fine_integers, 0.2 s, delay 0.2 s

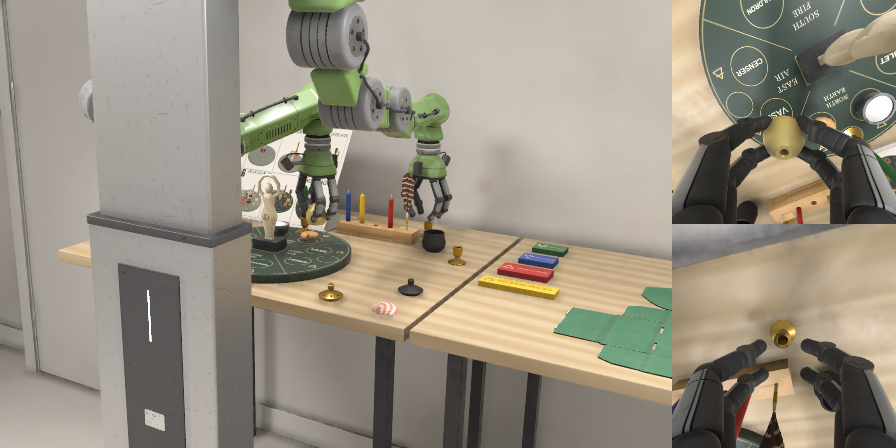R 665 -148 67, 0 0 -100, -18 -98 0, 37, tips 19 -26 147, 18 27 147, -18 27 146, -18 -27 147. L 380 1 105, 0 1 -100, 49 87 1, 25, tips 19 20 145, 18 -21 145, -18 -20 145, -18 21 145. Base. Camera -1116 -900 563, 84 48 -27, 50 -87 1
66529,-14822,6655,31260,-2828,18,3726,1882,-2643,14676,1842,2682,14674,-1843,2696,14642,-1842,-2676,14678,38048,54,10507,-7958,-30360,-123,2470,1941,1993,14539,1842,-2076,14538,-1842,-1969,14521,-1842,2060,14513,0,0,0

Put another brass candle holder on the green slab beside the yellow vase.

66503,-14782,6646,31257,-2807,53,3776,1881,-2665,14681,1842,2728,14678,-1842,2726,14649,-1842,-2708,14685,37337,-1383,4777,-8155,-30335,-7,1008,1819,609,13994,1942,124,13638,-1742,31,13721,-1742,-40,13713,4,1,0
